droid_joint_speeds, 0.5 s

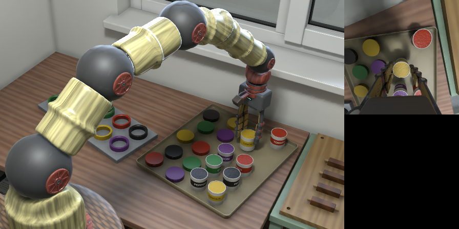R joints -2 52 20 57 0 51 2, 783 22 64, -1 0 -100, 0 -100 0, 49. Torso joints 282. Base. Camera -318 -705 1117, 57 56 -60, 71 -70 2

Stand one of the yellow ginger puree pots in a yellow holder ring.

[-0.26, -0.26, 0.07, 0.22, 0.00, -0.03, 0.25, 0.65, 0.000, 0.000, 0.000, 0.000]
